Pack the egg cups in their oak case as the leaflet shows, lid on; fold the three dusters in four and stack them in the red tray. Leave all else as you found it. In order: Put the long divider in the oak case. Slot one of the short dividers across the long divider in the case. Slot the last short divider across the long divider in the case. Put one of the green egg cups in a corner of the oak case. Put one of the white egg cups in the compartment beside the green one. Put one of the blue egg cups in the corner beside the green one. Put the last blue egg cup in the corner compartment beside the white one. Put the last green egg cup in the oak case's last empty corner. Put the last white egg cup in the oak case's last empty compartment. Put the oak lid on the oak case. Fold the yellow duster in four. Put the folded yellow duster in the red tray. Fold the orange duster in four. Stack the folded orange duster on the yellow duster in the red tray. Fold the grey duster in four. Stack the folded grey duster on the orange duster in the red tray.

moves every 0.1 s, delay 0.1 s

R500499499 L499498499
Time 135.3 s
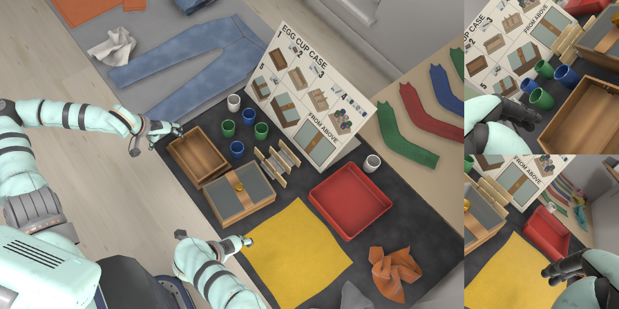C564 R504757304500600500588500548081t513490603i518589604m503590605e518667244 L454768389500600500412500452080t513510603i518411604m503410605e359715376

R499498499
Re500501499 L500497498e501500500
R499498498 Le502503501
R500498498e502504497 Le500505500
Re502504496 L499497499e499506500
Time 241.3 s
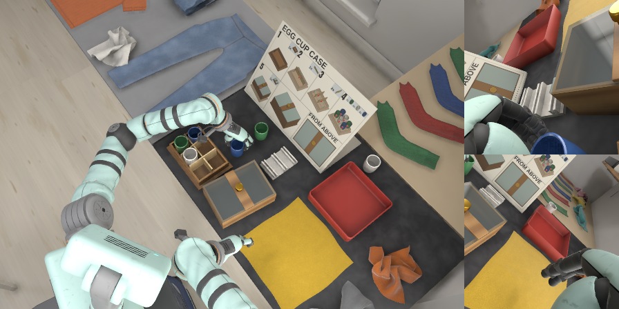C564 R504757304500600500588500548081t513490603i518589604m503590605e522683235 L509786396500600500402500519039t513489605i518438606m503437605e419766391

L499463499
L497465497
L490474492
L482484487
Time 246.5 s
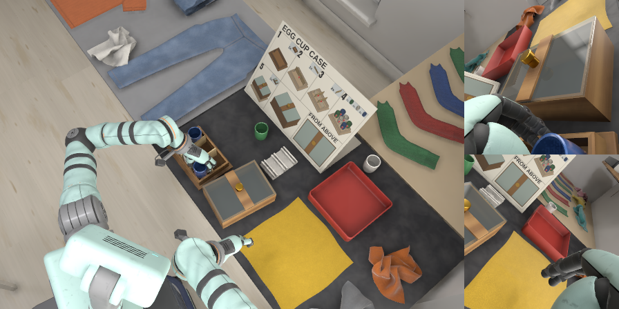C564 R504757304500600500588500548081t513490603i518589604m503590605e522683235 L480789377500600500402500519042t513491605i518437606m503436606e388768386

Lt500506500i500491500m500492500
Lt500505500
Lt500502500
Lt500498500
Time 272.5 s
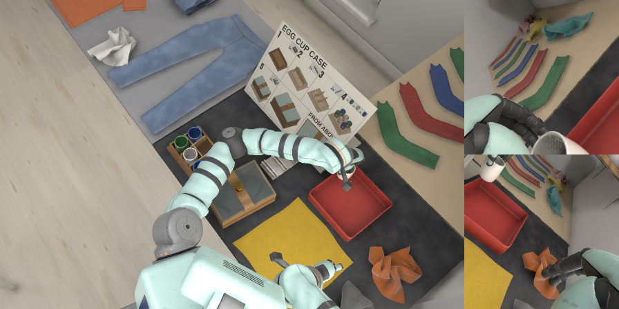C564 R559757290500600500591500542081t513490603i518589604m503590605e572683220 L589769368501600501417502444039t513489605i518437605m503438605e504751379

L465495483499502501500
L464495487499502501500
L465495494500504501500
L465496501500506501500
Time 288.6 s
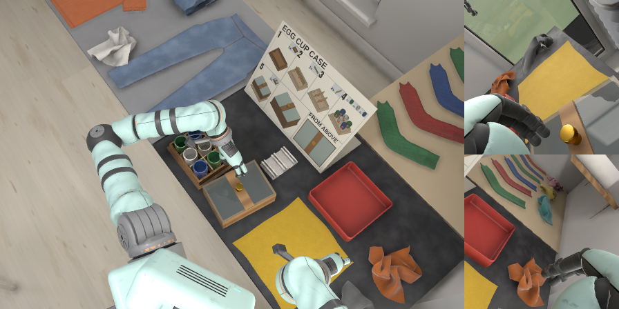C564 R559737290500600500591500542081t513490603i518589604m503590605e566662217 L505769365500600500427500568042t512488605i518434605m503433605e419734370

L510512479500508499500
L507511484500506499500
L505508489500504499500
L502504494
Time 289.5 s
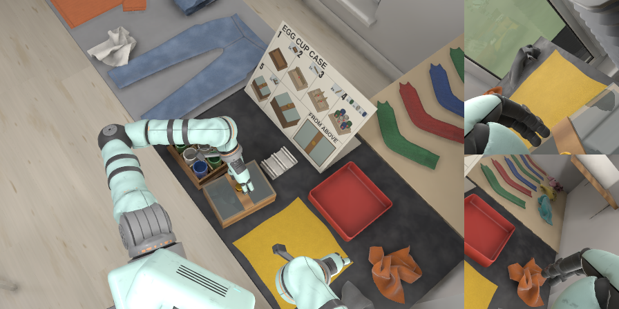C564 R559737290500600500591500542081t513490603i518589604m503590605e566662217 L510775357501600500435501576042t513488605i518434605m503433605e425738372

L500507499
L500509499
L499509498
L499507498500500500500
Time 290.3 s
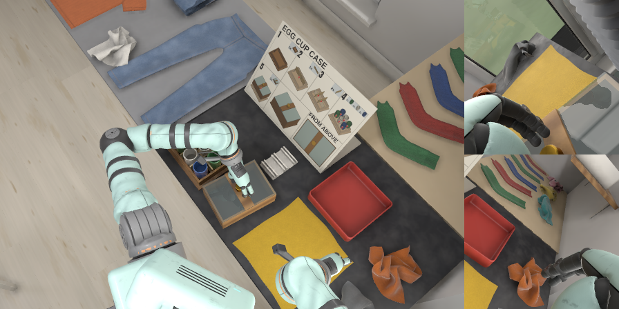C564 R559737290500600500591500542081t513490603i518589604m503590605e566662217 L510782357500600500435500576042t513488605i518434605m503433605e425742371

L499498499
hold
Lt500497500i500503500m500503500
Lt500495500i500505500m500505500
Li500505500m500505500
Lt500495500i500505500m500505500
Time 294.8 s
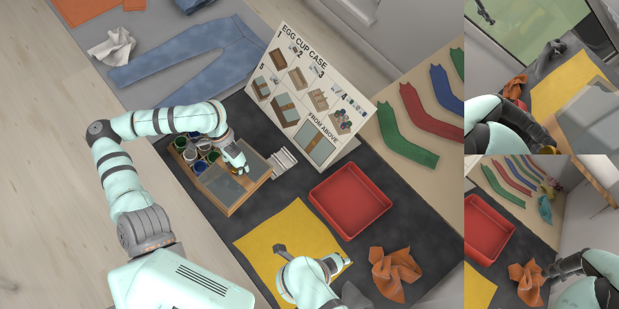C564 R559737290500600500591500542081t513490603i518589604m503590605e566662217 L506758361500600499420501560015t512477604i517451606m502449605e419730371

L491497508500488500500
L491497508500488500500
L490498508500488500500
L490498508501488500500
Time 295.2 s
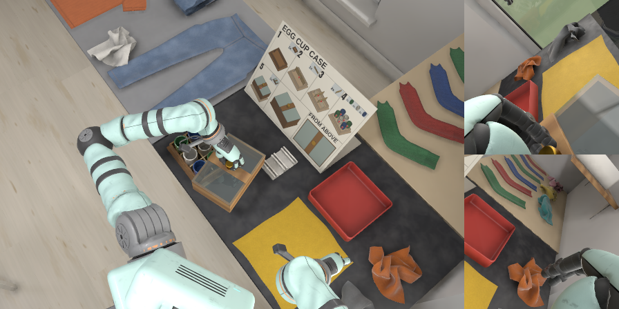C564 R559737290500600500591500542081t513490603i518589604m503590605e566662217 L502758366501600499409501542015t512477604i517451606m502449605e412733365

L491497507501488499500
L491497507500488499500
L491498508500488500500
L491498508500488500500
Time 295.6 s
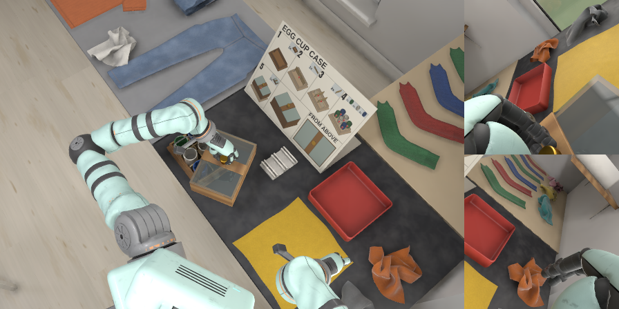C564 R559737290500600500591500542081t513490603i518589604m503590605e566662217 L498758369502600499404502526015t512477604i517451606m502449605e408735362

L491497508500488500500
L491497508500488500500
L491497508501488500500
L490498508501488500500
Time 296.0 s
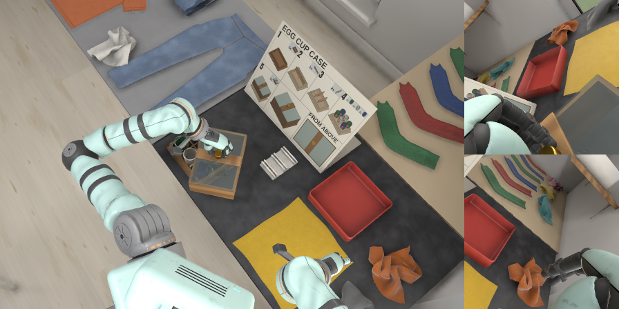C564 R559737290500600500591500542081t513490603i518589604m503590605e566662217 L495758374502600499400502508015t512477604i517451606m502449605e404736358

L490498508500488500500
L491497508500488500500e495503494
L491497507500488500500
L491497507501488500500
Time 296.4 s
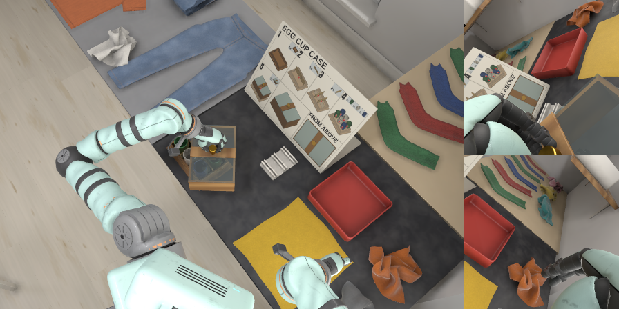C564 R559737290500600500591500542081t513490603i518589604m503590605e566662217 L491758378503600500401503489015t512477604i517451606m502449605e401737354

L491497508501488500500
L491497508500488500500
L490498508500488499500
L490498508500488499500
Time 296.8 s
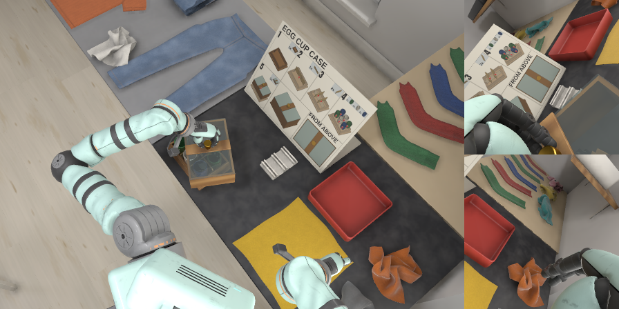C564 R559737290500600500591500542081t513490603i518589604m503590605e566663217 L486758383503600500405503469015t512477604i517451606m502449605e397737350

L491497508500488500500
L491497508501488500500
L491497508501488500500
L491497508500488500500
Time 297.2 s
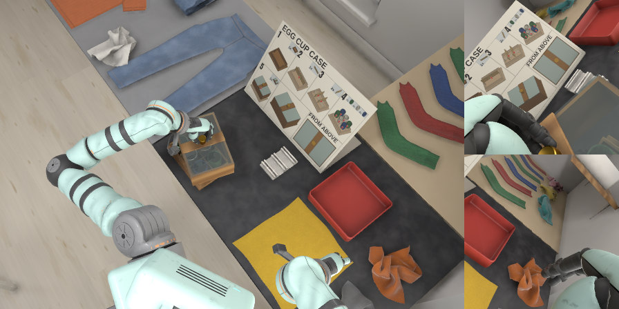C564 R559737290500600500591500542081t513490603i518589604m503590605e566663217 L483759386504600501411504454015t512477604i517451606m502449605e396737348

L491498508500488500500
L491498508500488500500e498503497
L492500506501489500500e499504497
L493502505501491500500
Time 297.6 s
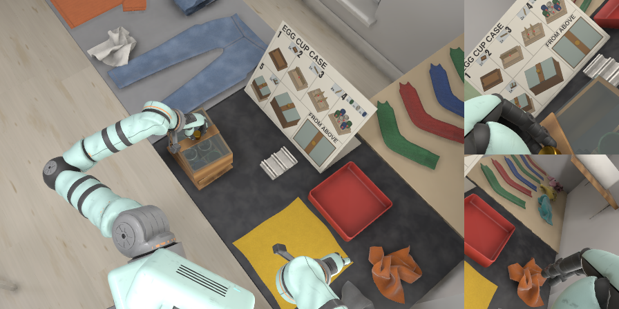C564 R559737290500600500591500542081t513490603i518589604m503590605e566662217 L478759391504600501423504437015t512477604i517451606m502449605e394737346

L496505502500495500500
L499505499
L499502498
hold
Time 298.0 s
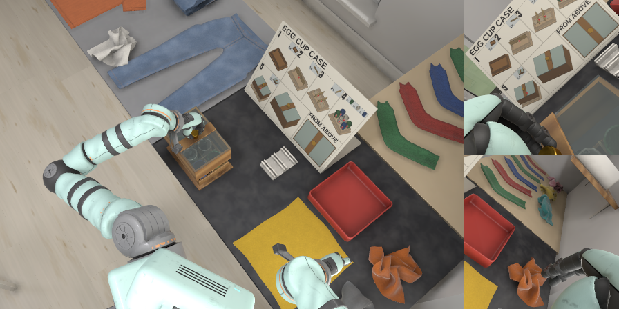C564 R559737290500600500591500542081t513490603i518589604m503590605e566663217 L477762392504600501427504432015t512477604i517451606m502449605e394738345

hold
hold
L500498499501499500500
L500499499502499499500
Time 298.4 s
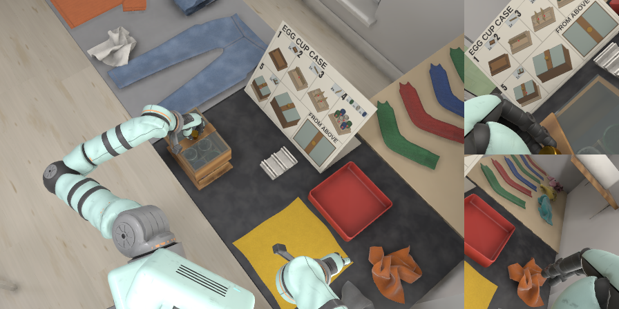C564 R559737290500600500591500542081t513490603i518589604m503590605e566663217 L477762392504600502427504432015t512477604i517451606m502449605e394739345

L500501498
L500502498
L500502499
L500502499
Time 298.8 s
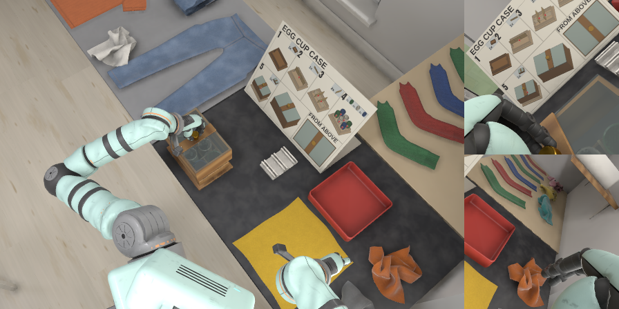C564 R559737290500600500591500542081t513490603i518589604m503590605e566663217 L477764392505600503428505431015t512477604i517451606m502449605e394740344

L499503498
L499503498
L500502499
L500502499
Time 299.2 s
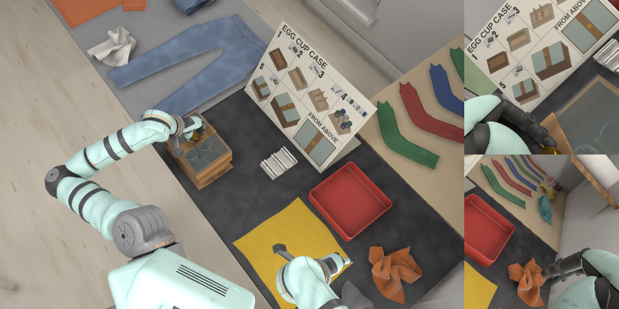C564 R559737290500600500591500542081t513490603i518589604m503590605e566663217 L477766392505600503428505431015t512477604i517451606m502449605e394742343

L499503498
L499503498
L500502499
L499502499
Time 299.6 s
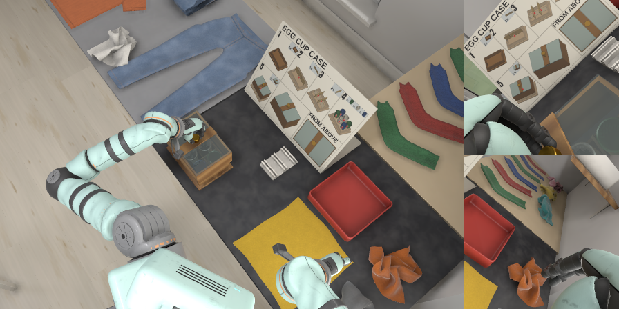C564 R559737290500600500591500542081t513490603i518589604m503590605e566663217 L477769392505600503428505431015t512477604i517451606m502449605e394744342

hold
L499498498
hold
hold
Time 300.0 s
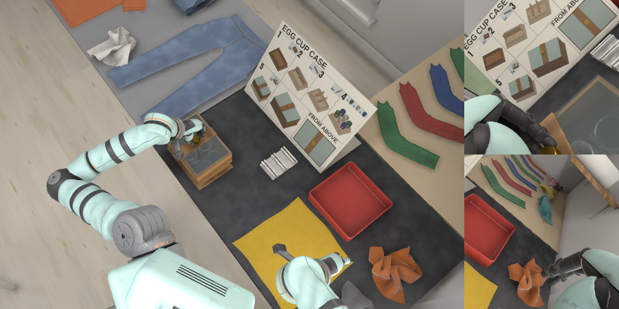C564 R559737290500600500591500542081t513490603i518589604m503590605e566663217 L477770392505600503428505431015t512477604i517451606m502449605e394745342

L500497499
L500498499
L500499499
L500500499
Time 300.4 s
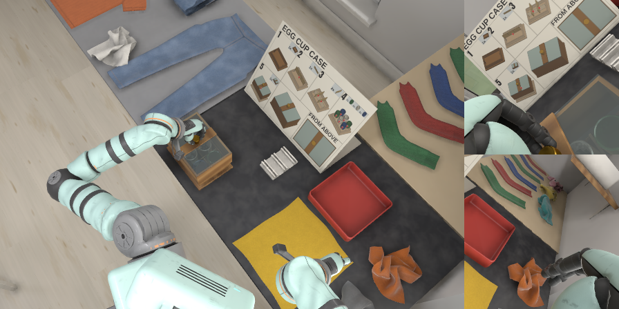C564 R559737290500600500591500542081t513490603i518589604m503590605e566663217 L477770392504600503428505431015t512477604i517451606m502449605e394745342

L500500499
L499500498m502513493
L499500498
L500501498
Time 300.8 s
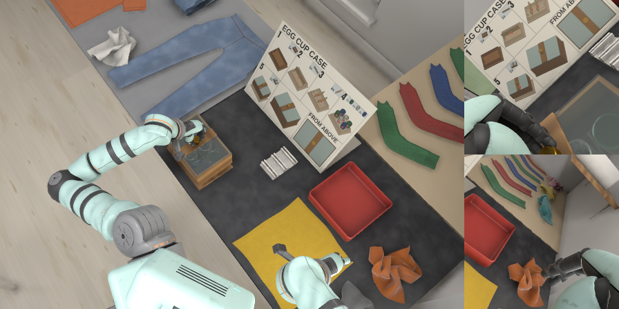C564 R559737290500600500591500542081t513490603i518589604m503590605e566663217 L477772392504600503428505431015t512478604i517451606m504449605e395746342

L500501499
L500502499
L499502499
L499503499
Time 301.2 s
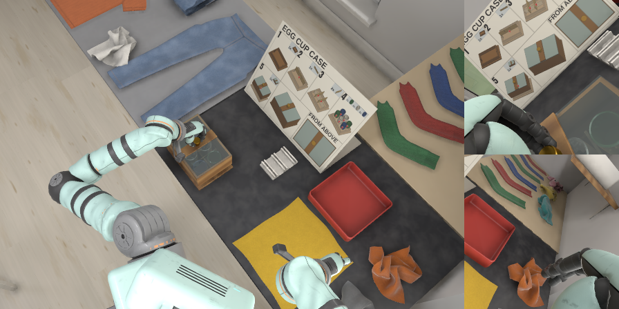C564 R559737290500600500591500542081t513490603i518589604m503590605e566663217 L477774392504600503428505431015t512478604i518451606m505449605e395747341

L499503498
L499502498
L500502499
L500503499
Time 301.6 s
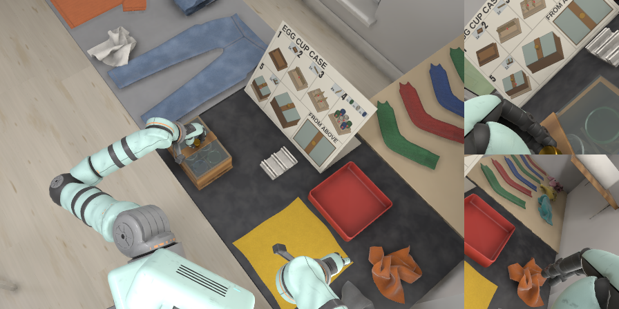C564 R559737290500600500591500542081t513490603i518589604m503590605e566663217 L477776392504600503428505431015t512478604i518451606m505449605e395748340

L500502498
L500501498
L499501499e502506498
L499501499
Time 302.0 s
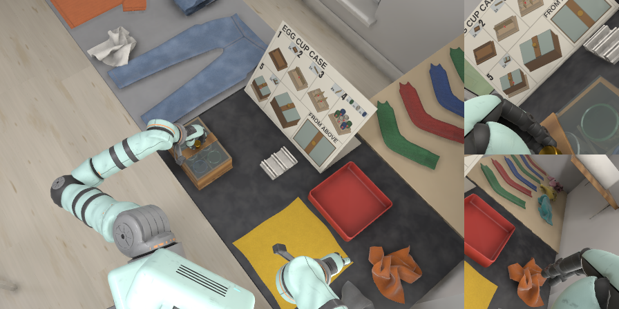C564 R559737290500600500591500542081t513490603i518589604m503590605e566663217 L477778392504600503428505431015t512478604i518451606m505449605e395750339

L500500499
L500500498
hold
L500497499
hold
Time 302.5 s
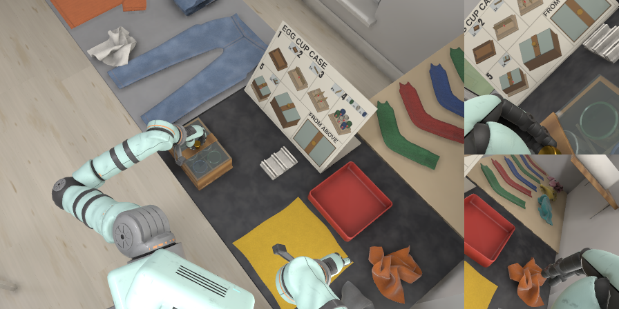C564 R559737290500600500591500542081t513490603i518589604m503590605e566663217 L477779392504600503428506431015t512478604i518451606m505449605e396751339

hold
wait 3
L499499498t503470488i499520491m500511495
Lt501486496i499509497m500505498
Lt500501500i500499500m501500500
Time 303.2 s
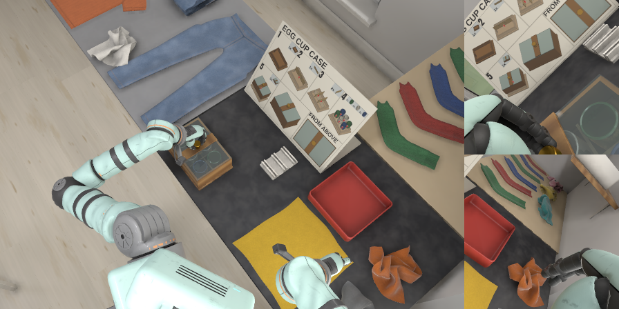C564 R559737290500600500591500542081t513490603i518589604m503590605e566663217 L477779392504600503428505431015t512478604i517450606m505449605e396751339

Lm500499500
Lt500502500i500499500m500499500
Lt500502500i500499500m500498500
Lt500504499i500497499m500497499
L500498499t501507500i500488499m500490499
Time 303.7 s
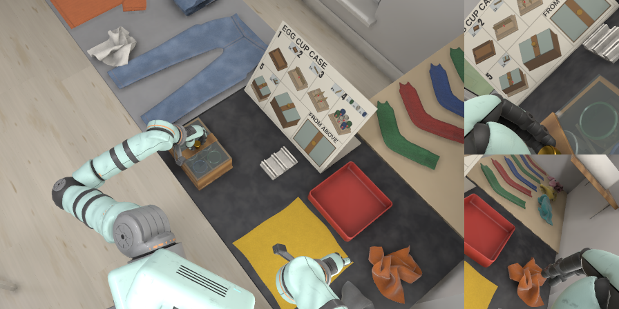C564 R559737290500600500591500542081t513490603i518589604m503590605e566663217 L477779392504600503428505431021t512481604i518448606m505446606e396751339

Lt501505500i500485498m499490499
Lt500502500i500491500m499493500
hold
Lt500499500
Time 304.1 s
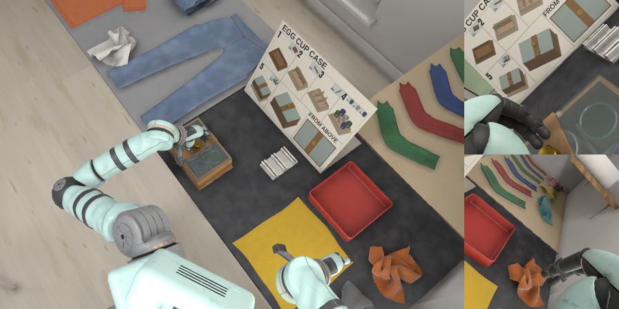C564 R559737290500600500591500542081t513490603i518589604m503590605e566663217 L477779392504600503428505431037t512486604i518435605m504436605e396751339

Li500501500
Li500501500
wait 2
L499494499
L499487499
L501482499500502500500
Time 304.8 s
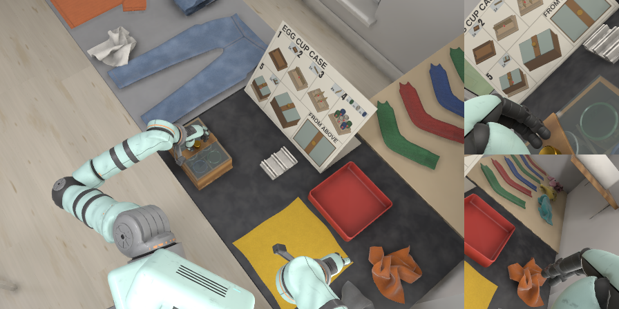C564 R559737290500600500591500542081t513490603i518589604m503590605e566663217 L477778392504600503428505431036t513485604i518436605m504436605e396751339

L503479499499504500500
L506475500499508501500
L510473501499513502500
L512473501499516502500
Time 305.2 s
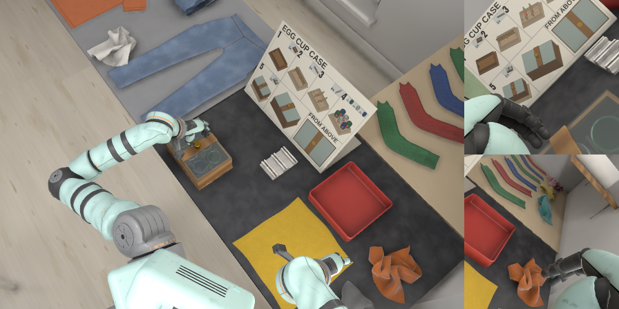C564 R559737290500600500591500542081t513490603i518589604m503590605e566663217 L479770392504600502423504436036t513485604i518436605m504436605e395743344

L513475501499517502500
L510480501500514502500
L507485500500510501500
L504490499
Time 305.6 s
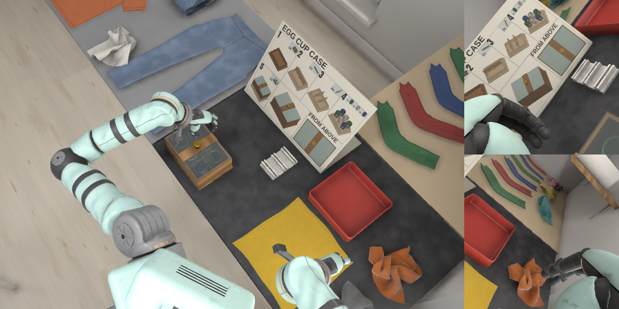C564 R559737290500600500591500542081t513490603i518589604m503590605e566663217 L484760393500600500410500456036t513485604i518436605m504436605e399734353

L501495499500502500500
hold
hold
hold
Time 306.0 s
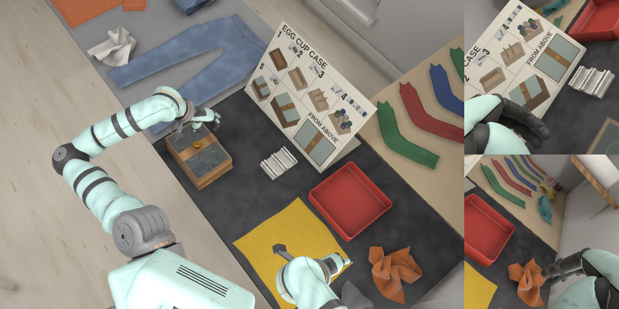C564 R559737290500600500591500542081t513490603i518589604m503590605e566663217 L485758394500600500408500461036t513485604i518436605m504436605e400733355

B498500507
B494499523
B490498540
B487498550
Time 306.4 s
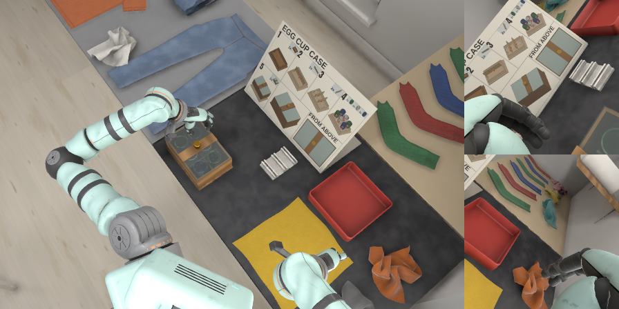C564 R554737294500600500588500548081t513490603i518589604m503590605e565662222 L474758393500600500411500455036t513485604i518436605m504436605e391733349

B486498551
B488499544
B493499528
hold
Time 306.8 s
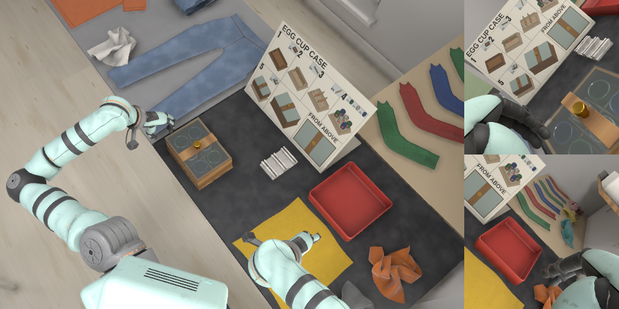C564 R542737302500600500581500558081t513490603i518589604m503590605e564663232 L450758390501600500417500444036t513485604i518436605m504436605e374733336

hold
hold
hold
hold
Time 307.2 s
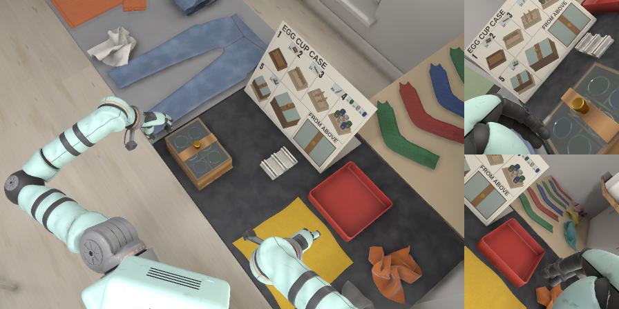C564 R543737302500600500581501559081t513490603i518589604m503590605e564663232 L451758390500600500417500444036t513485604i518436605m504436605e374733335

hold
hold
hold
hold
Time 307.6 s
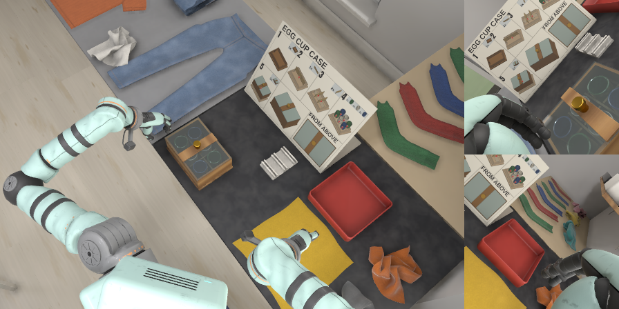C564 R543737302500600500581500559081t513490603i518589604m503590605e564663232 L450758390500600500417500444036t513485604i518436605m504436605e374733335

hold
hold
R497500497500500502500
R494504496499501506500
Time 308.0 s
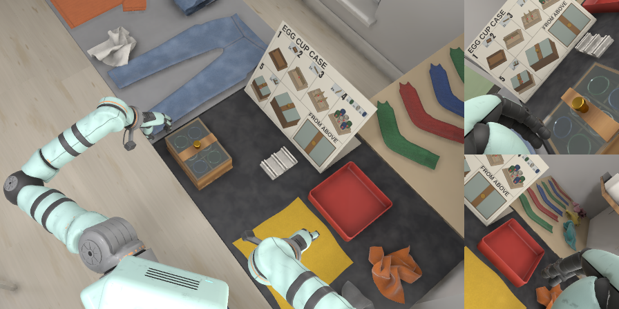C564 R543737302499600500581501558081t513490603i518589604m503590605e564663232 L450758390500600500417500444036t513485604i518436605m504436605e374733335

R489509494498503511500e504505501
R484512492498505516500e505506500
R478513491497506521500e509510499
R471513489497508526500e512513498
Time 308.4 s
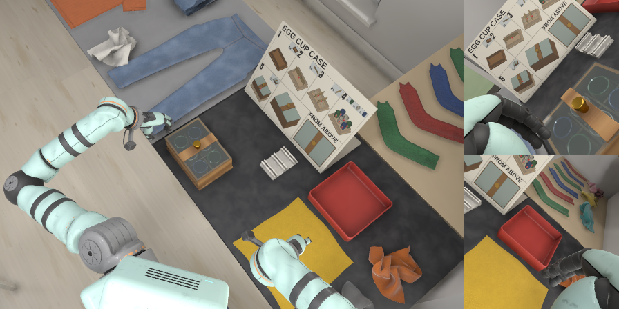C564 R535743299475597497582523552081t513490603i518589604m503590605e567666232 L450758390500600500417500444036t513485604i518436605m504436605e374733335

R466511489496511531500e514516497
R462506490496514536500e515519496
R459500492495518540500e516520494
R458492495493521543500e517522493
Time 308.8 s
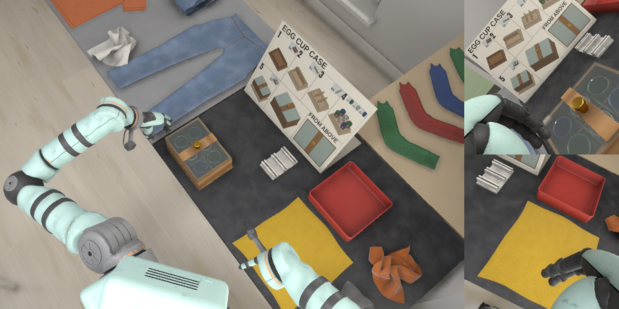C564 R519746295436577499571560536081t513490603i518589604m503590605e571671231 L450758390500600500417500444036t513485604i518436605m504436605e374733335

R461483500492525546500e518525491
R467475506490530548500e519528489
R477468512488533549500e519530487
R491466518486536550500e518532487
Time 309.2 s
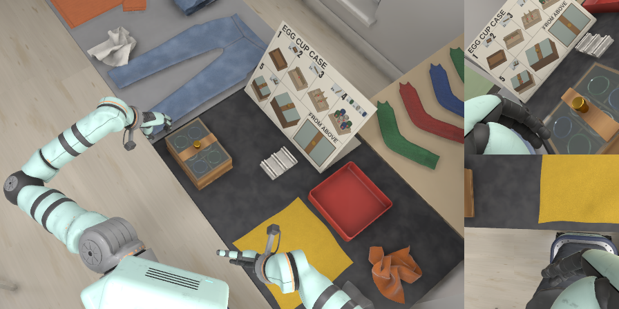C564 R501734299406513532514599500081t513490603i518589604m503590605e580684226 L450758390500600500417500444036t513485604i518436605m504436605e374733335

R506467524482539551500e516534486
R522473527479541550500e514535485
R536484527476543549500e513534482
R547497524473543548500e510532482
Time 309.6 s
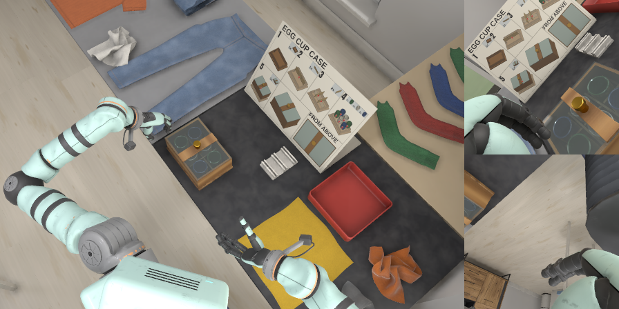C564 R511722313450476583438577485081t513490603i518589604m503590605e586696220 L450758390500600500417500444036t513485604i518436605m504436605e374733335

R553512517470542546500
R554527508468540543500
R552539498466539541500e505529480
R546548488465536539500e503528481
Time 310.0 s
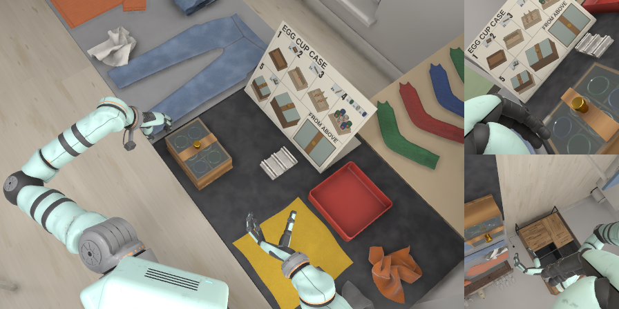C564 R533731319509505599404526507081t513490603i518589604m503590605e588706214 L450758390500600500417500444036t513485604i518436605m504436605e374733335

R501499498500500500500
hold
hold
hold
hold
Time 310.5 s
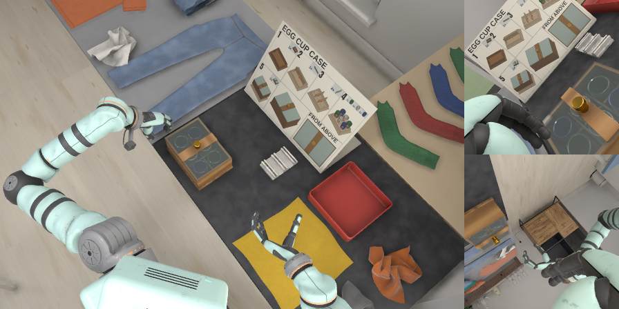C564 R533732319510507599403525508081t513490603i518589604m503590605e589707212 L450758390500600500417500444036t513485604i518436605m504436605e374733335

hold
L505501494499504499500
L518507483498514498500
L536514466496527495500e513517512
L553516449495541490500e520528517
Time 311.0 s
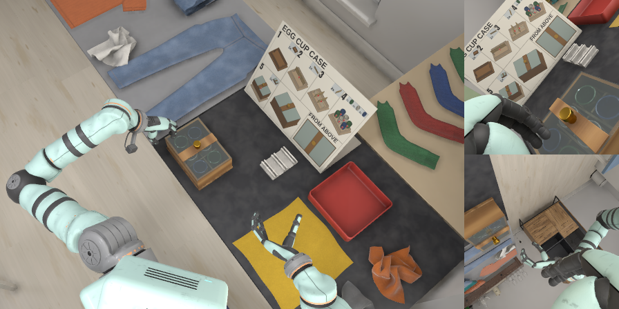C564 R533732319510507599403525508081t513490603i518589604m503590605e589707212 L456761385502600497410501457036t513485604i518436605m504436605e375734336

L562513433496551484500e529533521
L563504421498557479500e535532524
R500498498 L557494416498557474500e539528525
L545487419498553471500e540524523
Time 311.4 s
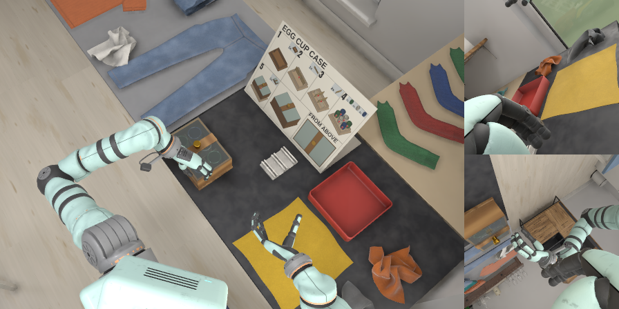C564 R533732319510507599403525508081t513490603i518589604m503590605e589707212 L483765355520597485408524532036t513485604i518436605m504436605e387746345

L532483429497545472500e537518519
L519483445497533478500e529512514
L509487465497520485500e519508508
L503494484498509493500e509505503
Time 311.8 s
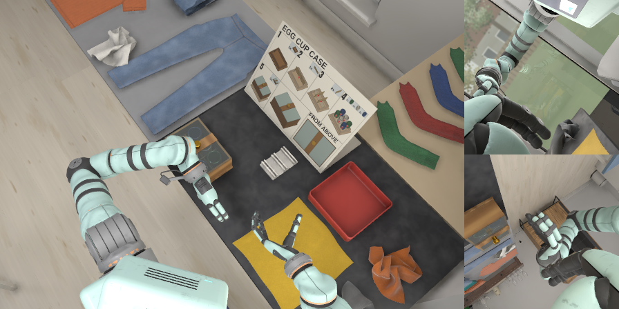C564 R533731319510507599403525508081t513490603i518589604m503590605e589707212 L496759328538585465455550573036t513485604i518436605m504436605e401753354

L501497494
hold
hold
hold
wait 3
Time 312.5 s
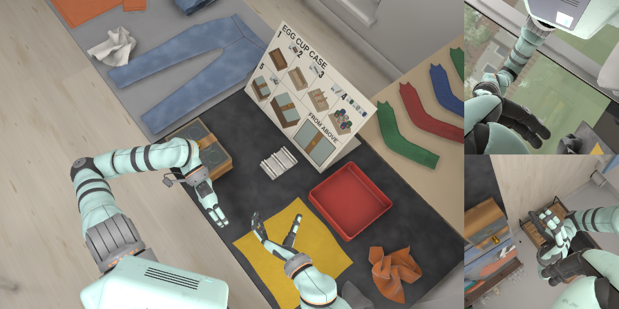C564 R533732319510507599403525508081t513490603i518589604m503590605e589707212 L497759326540584462460553575036t513485604i518436605m504436605e404755355

hold
B501502500
B504512500
L500499499 B508526500
B511539500
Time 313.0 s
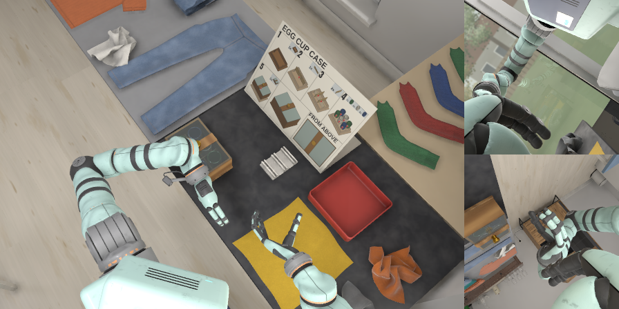C564 R533731320510506599403524508081t513490603i518589604m503590605e588707215 L496758328540584463460552575036t513485604i518436605m504436605e403755357

B514547500
B516552500
B516551500
B513544500
